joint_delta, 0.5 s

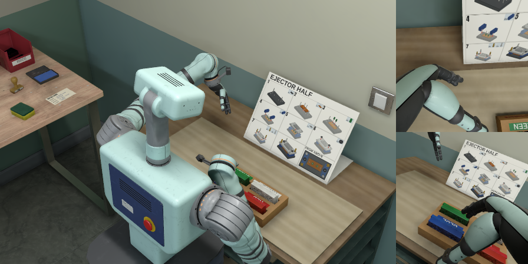R joints 26 6 -46 144 61 -147 127, 293 25 178, 0 45 -89, 100 2 2, 81, tips 13 -9 104, 17 87 105, 3 88 105. L joints 56 44 -19 72 113 -124 107, 557 243 201, -35 -64 -69, -70 -31 64, 81, tips 13 9 104, 18 -85 106, 4 -89 105. Torso joints 331. Base. Camera -638 -813 1353, 55 56 -62, 70 -71 -2

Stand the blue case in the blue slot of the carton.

R474467511504496470478500t500499500i500502499m500501500 Lt500500500i500497498m500500500 B500500500
